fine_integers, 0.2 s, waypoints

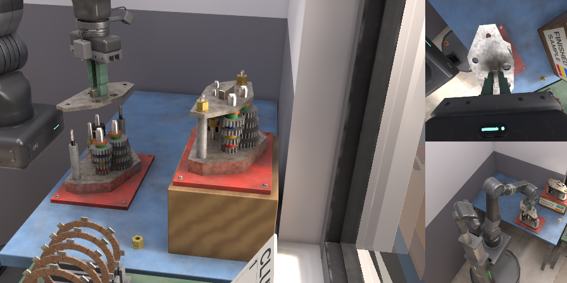R 393 -168 216, 0 1 -100, 87 -49 0, 12. Base. Camera 748 -1104 566, -10 90 -44, 99 12 3
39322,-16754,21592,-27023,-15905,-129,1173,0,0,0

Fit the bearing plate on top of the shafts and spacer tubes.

39511,-18341,19129,-25901,-17788,-74,23,14,15,-5
